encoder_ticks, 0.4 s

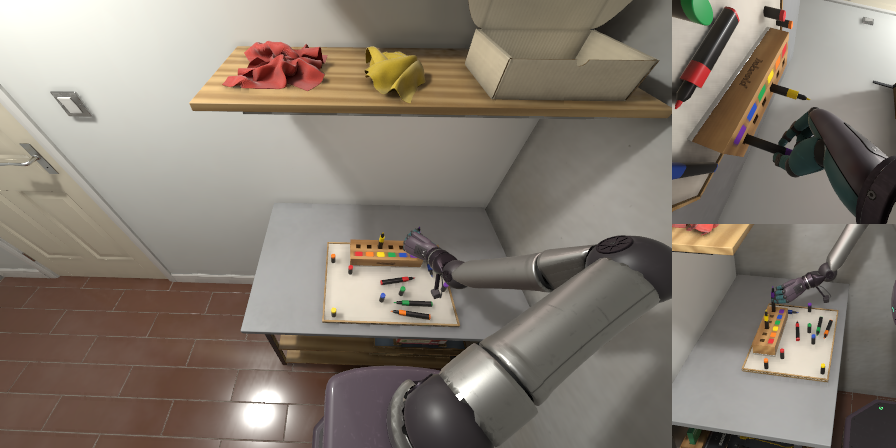R joints 57 69 36 109 -59 -36 -85, 600 -106 126, 84 -27 -46, 30 95 -1, 3, tips 15 34 125, 16 60 126, 7 44 66, -10 42 59, -21 41 53. Torso joints 785. Base. Camera 20 155 868, 65 2 -76, 3 -100 0
2694,2830,2456,3286,1379,1640,1077,3,15,34,125,16,60,126,7,44,66,-10,42,59,-21,41,53,785,0,0,2048

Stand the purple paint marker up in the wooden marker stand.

2693,2839,2453,3282,1378,1638,1073,0,16,39,123,17,55,124,7,44,66,-10,42,59,-21,41,53,785,0,0,2048
